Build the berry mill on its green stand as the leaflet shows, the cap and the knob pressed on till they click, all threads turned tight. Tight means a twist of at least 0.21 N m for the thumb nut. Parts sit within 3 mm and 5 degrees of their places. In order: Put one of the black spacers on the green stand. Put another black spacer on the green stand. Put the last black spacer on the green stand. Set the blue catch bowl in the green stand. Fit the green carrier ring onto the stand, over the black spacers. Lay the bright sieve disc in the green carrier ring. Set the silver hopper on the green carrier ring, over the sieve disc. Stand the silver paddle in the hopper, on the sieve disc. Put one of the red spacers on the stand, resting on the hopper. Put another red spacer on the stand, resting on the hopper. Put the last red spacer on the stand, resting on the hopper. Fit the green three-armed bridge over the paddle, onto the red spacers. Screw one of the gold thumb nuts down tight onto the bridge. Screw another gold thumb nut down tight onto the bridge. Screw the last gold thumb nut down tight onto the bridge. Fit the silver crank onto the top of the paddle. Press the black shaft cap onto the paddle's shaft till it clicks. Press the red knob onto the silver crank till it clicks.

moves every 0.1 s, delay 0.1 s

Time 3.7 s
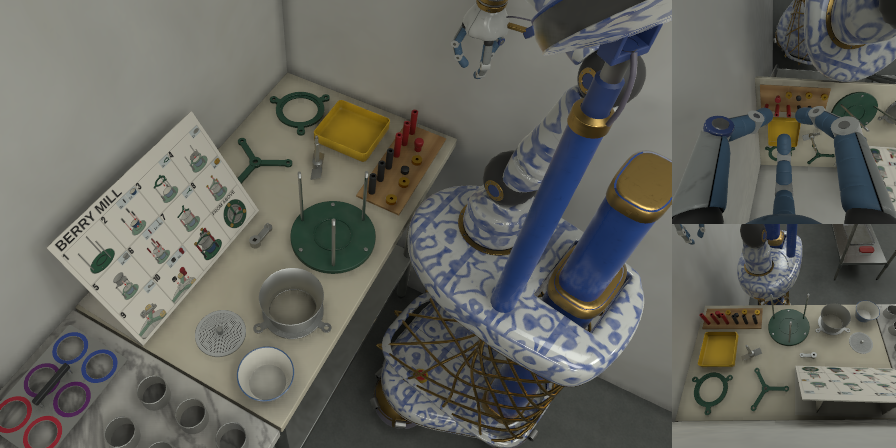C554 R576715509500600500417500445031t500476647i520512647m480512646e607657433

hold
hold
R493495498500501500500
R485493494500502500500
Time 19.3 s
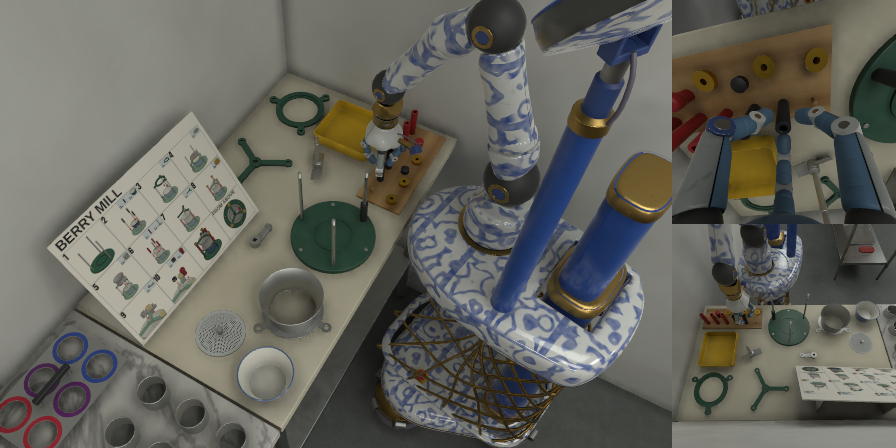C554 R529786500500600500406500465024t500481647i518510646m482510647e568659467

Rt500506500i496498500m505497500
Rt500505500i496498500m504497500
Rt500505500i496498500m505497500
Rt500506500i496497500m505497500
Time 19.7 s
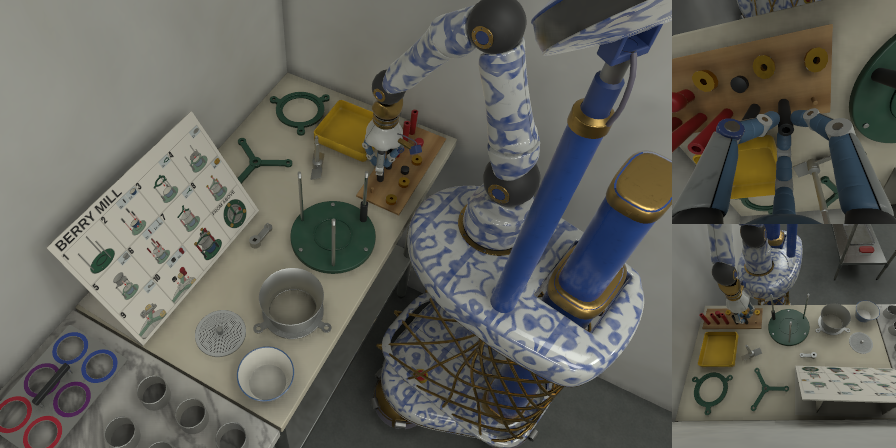C554 R529786500500600500406500465015t500486647i515509647m487508647e568659467

Rt500504498i496497498m505497497
Rt500509495i488493493m512493492
Rt500515491i481489487m519489487
Rt500516491i480488487m519489487
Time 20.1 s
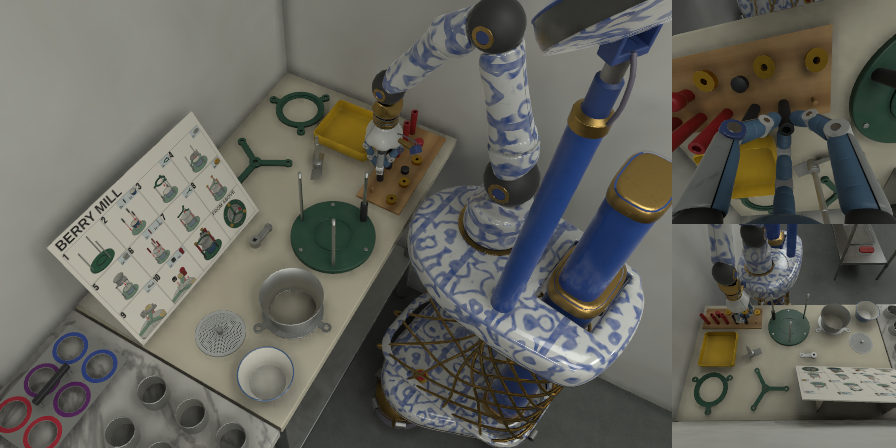C554 R529786500500600500406500465011t500488646i514508646m489506646e568659467

Ri480489487
hold
hold
R500490500m519491488
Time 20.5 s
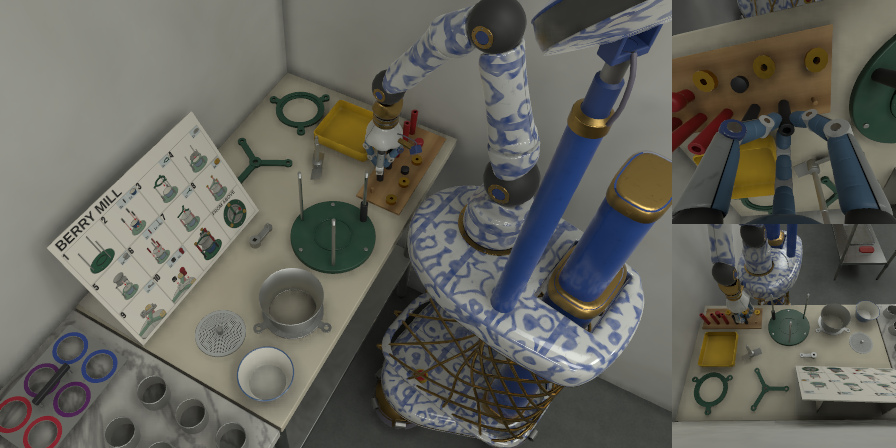C554 R530786500500600500406500465011t500488646i513508646m489506646e568659467

R500479499
R499471497500499500500
R498468495
R496462490500498500500
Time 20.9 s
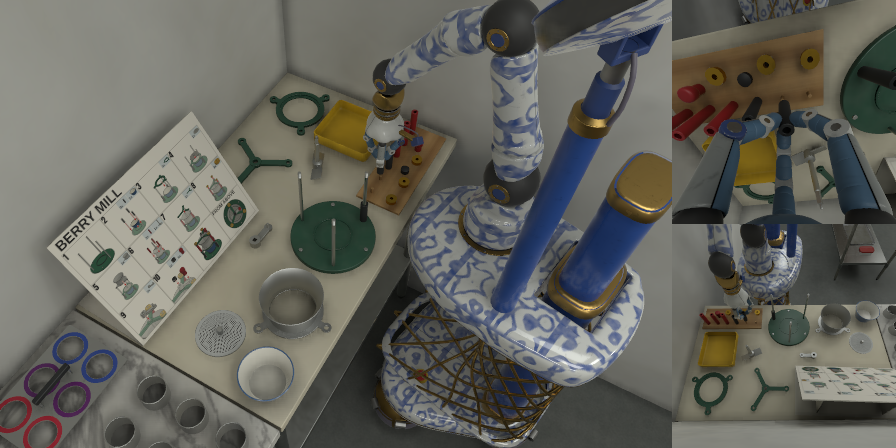C554 R529775499500600500407500464011t500489646i513508646m489506646e576656461

R494457486500497500500
R493453484499496499500
R492452483499496499500
R491453480499496500500
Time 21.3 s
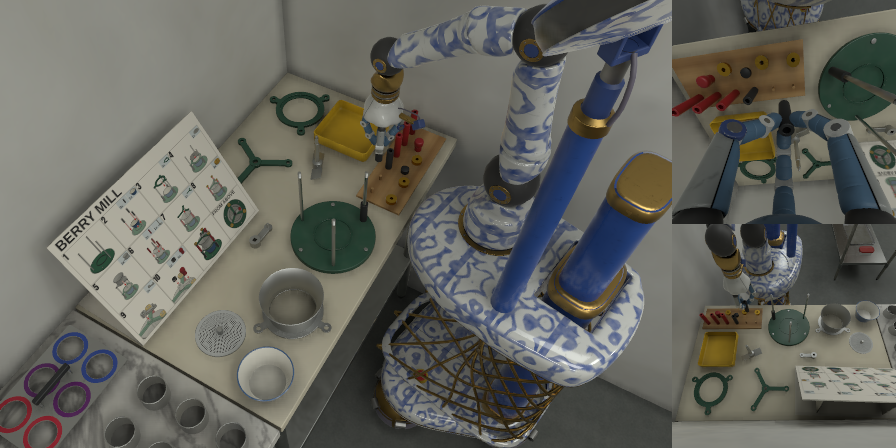C554 R526755492500600501409500460011t500489646i513508646m489506646e586654452

R489456476499495500500
R486462470499494499500
R483469464500494499500
R481478459500493500500
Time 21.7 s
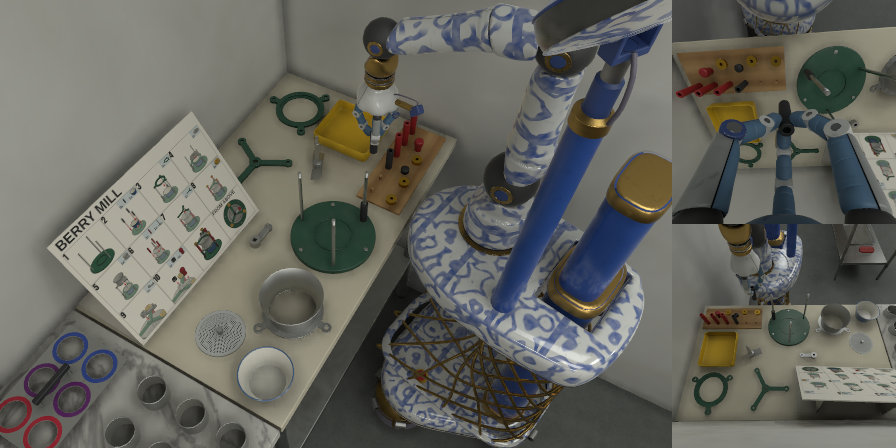C554 R519737478500600501413501451011t500489646i513508646m489506646e592654447

R479487455499492500500
R478494453499492500500i481487487m519492489
R478499452499492500500
R478500452499492500500
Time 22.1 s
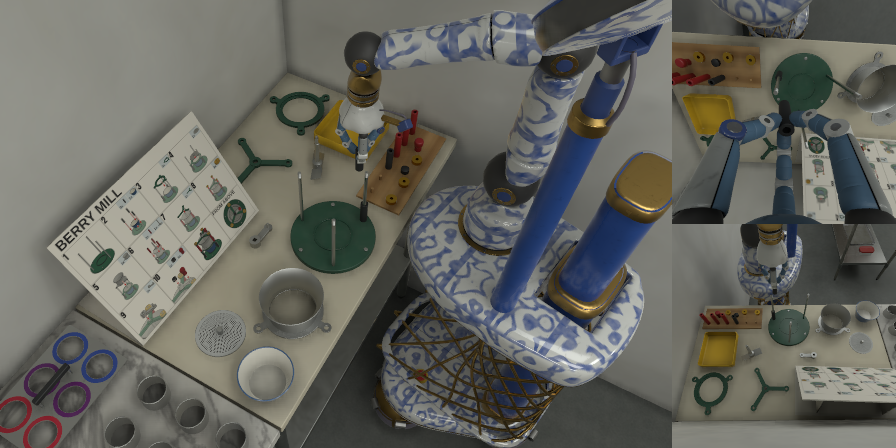C554 R511735460500600501418501443011t500489646i514508646m489507646e590654447

R479501453499492500500
R480500456499492500500
R482500460499492501500
R485500468499493501500
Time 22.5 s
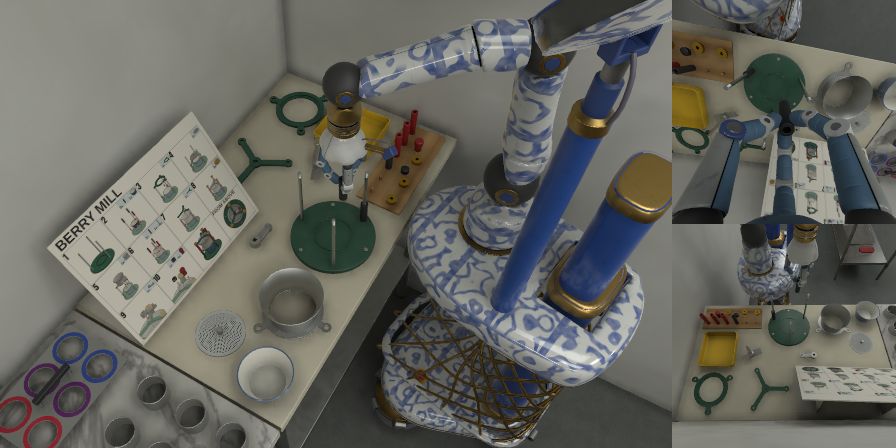C554 R502735441501600501425501433011t500489646i514507646m489507646e582654448

R489500477499495500500i480489487m518491489
R494500488499497500500
hold
hold
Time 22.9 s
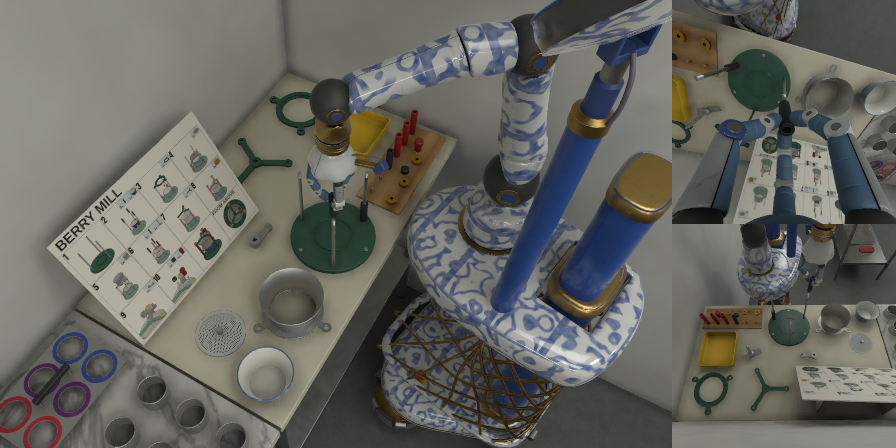C554 R499735435500600500429501430011t500489646i514508646m489507646e578655449

hold
R501505502497500501500
R501509504496500501500
R501508503497500501500
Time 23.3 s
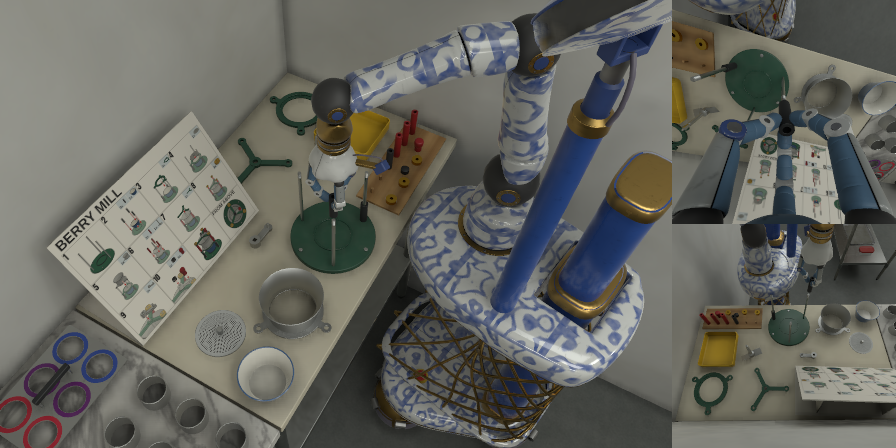C554 R500737436499600497429497430011t500489646i514508646m489507646e579655449

R500507501498500501500
R500507500
R500507500
R500507500
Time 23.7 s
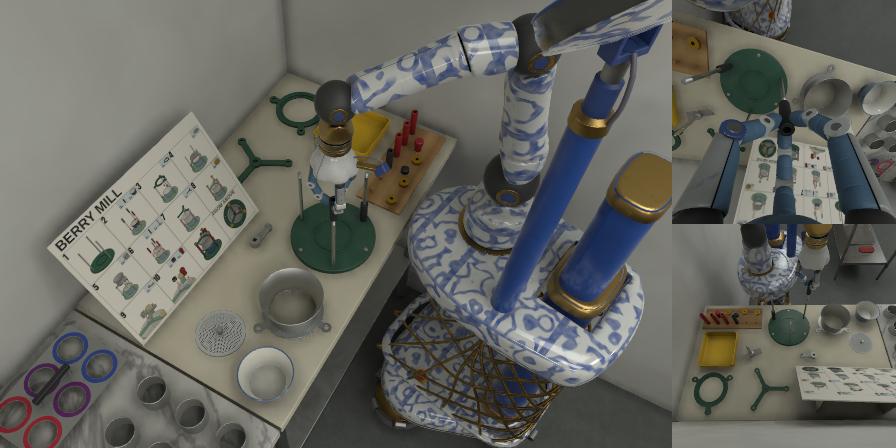C554 R499740436499600495429496430011t500489646i514508646m489507646e578655449

R501507500t501514492i479489486m517491489
R500509500
R500511500
R500513500
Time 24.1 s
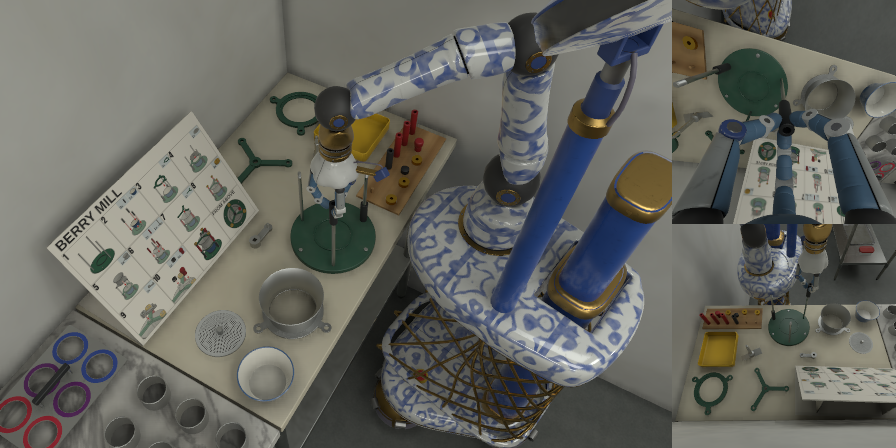C554 R500744436499600495429496430011t500489646i514508646m489507646e577655449

R500516500
R500524500501500500500
R500531499503500500500
R500531498508501501500
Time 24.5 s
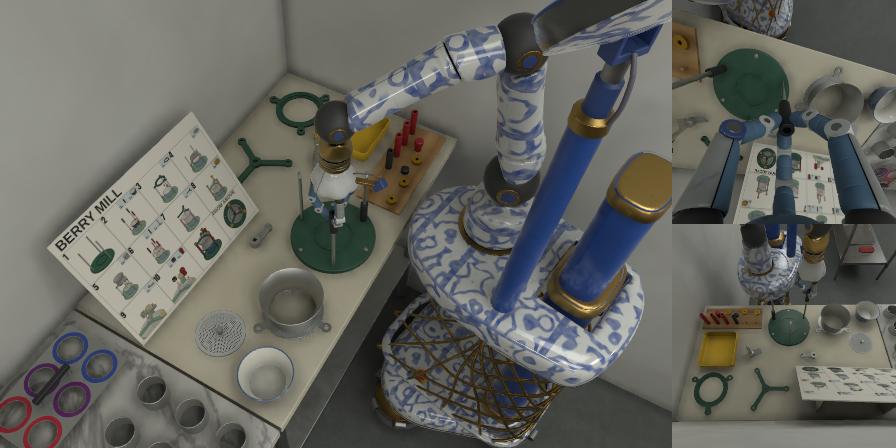C554 R499755436499600497429497430011t500489646i514508646m489507646e573656450

R500528497512501502500
R500522496512500503500
R499516496509499503500
R499508497505500502500t501515492i480489488m519493490
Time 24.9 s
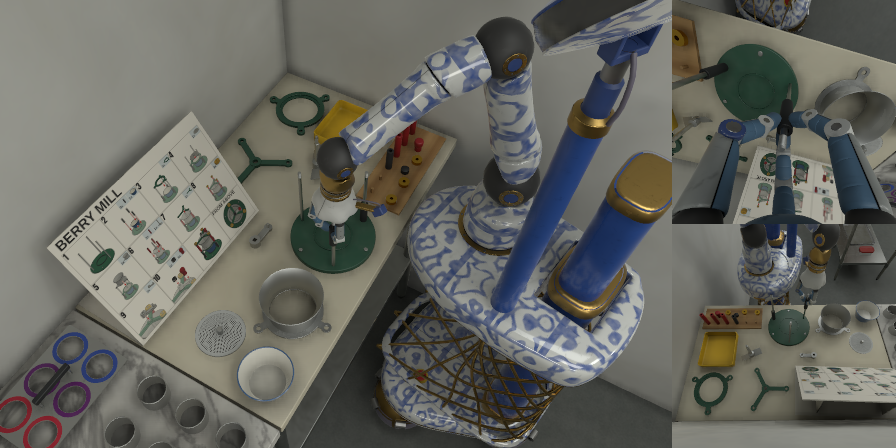C554 R499765435496599514429507430011t500487646i512507645m488505646e567657449

R499503498
hold
Rt501516491i481490489m519494489
R499500499501500500500t501515492i483490490m518495490
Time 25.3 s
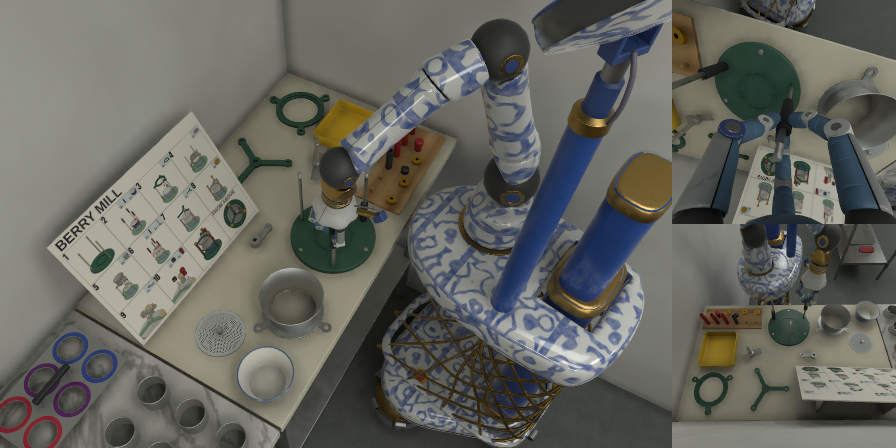C554 R499765435496599514428507431011t500487647i512507645m488505646e566658449

R499506498505500501500t501513493i485491491m516496492
R500513497509500502500t501512494i486492493m514497493
R500519497513500504500t501511494i487493493m513498494
R501522496516500505500t501511494i488494494m512498494
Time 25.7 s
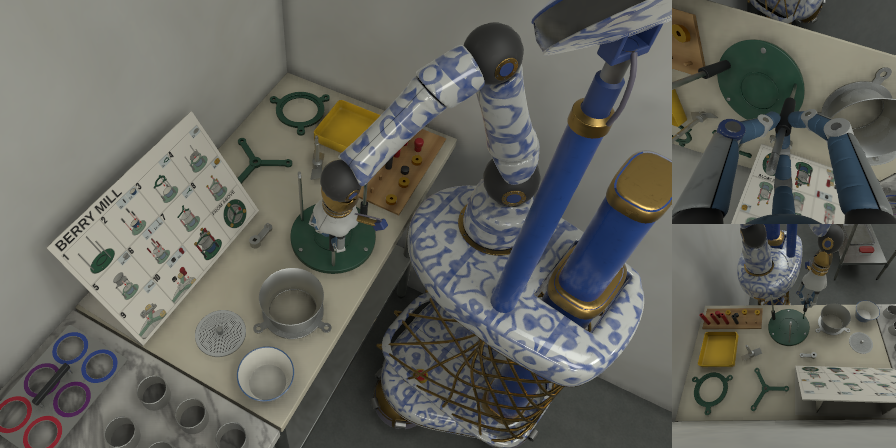C554 R500770435493596526428514432011t500487647i513507645m488506646e561659446

R501522496516500505500t501511495
R500521496516500505500t501511495i490495496m512498495
R500520496513500504500t501511495
R500520497509500503500t501511494m512498494
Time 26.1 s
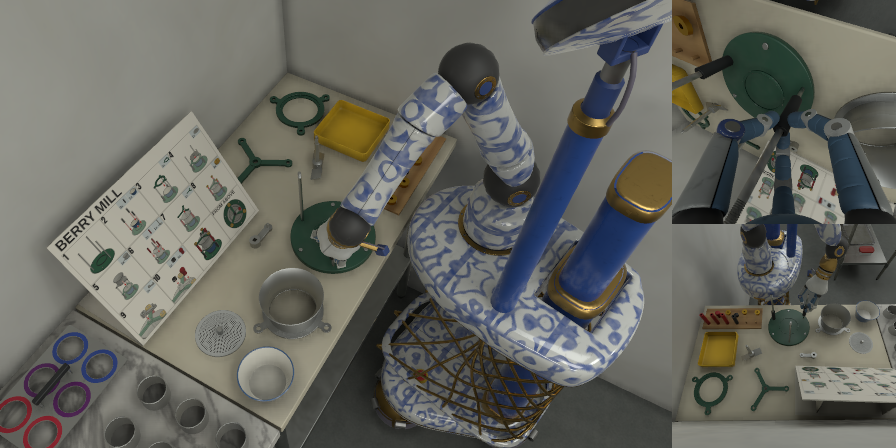C554 R500780434488588546427524436013t500485648i512506644m486506647e551664439

R500520498
R499518499t500509495i493496497m509498495
R499510500501500500500t500504499i498499499m503499499
R500503500t500500501i501500500m498499501
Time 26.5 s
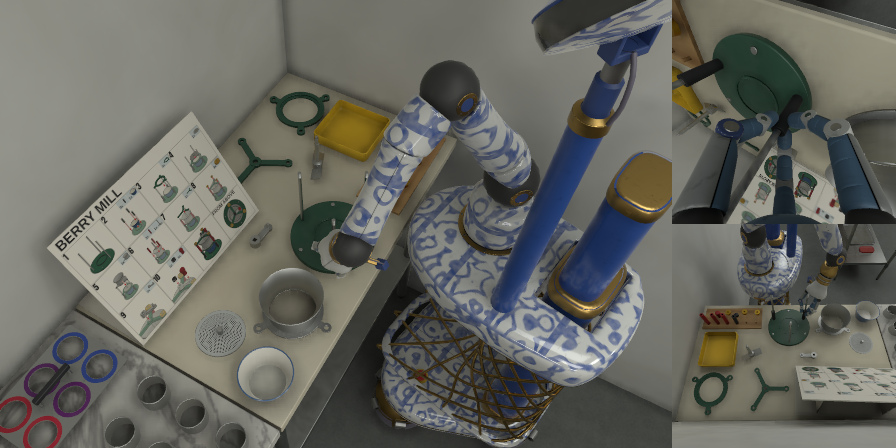C554 R500786434487586550427525437014t500483648i512507644m488508646e546668436

Rt500499500i502501500m497499501
Rt500499499i503501500m497500500
Rt500499499i504501501m497501500
Rt500494499i506503501m494503500
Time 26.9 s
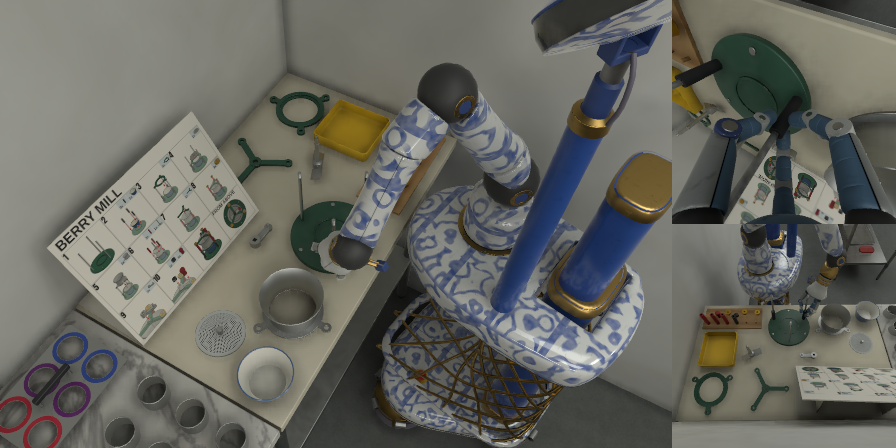C554 R500787434487586550427526437018t500482648i514507644m484508647e545668435

Rt500494499i507504501m495504499
Rt500496499i505504501
Ri502502501
hold
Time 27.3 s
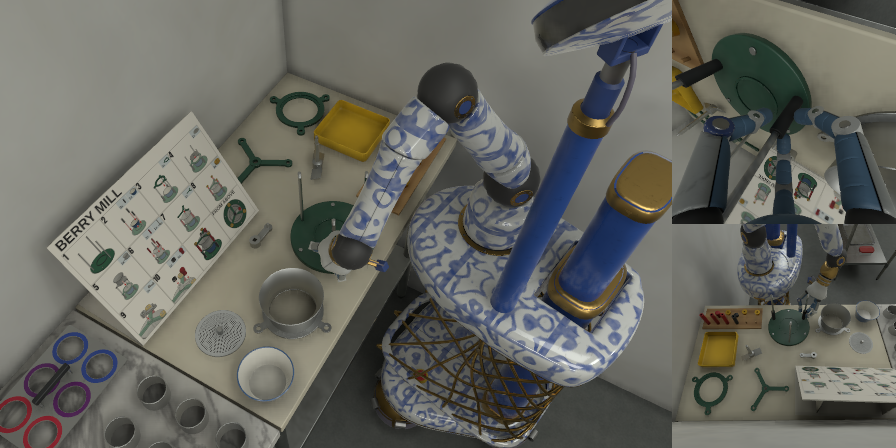C554 R500787434487586550427526437031t500476647i520511646m479512646e546668435

Ri500500501
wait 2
R500490498
R501478496
R502467496
R502459497
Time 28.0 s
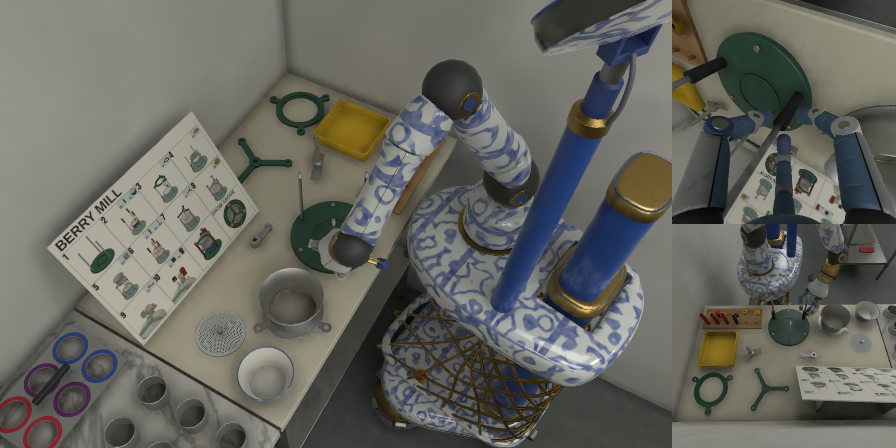C554 R500778432487586550427526437031t500476647i520511647m479512646e551665437

R501452498
R500448499
R500448500
R500448501
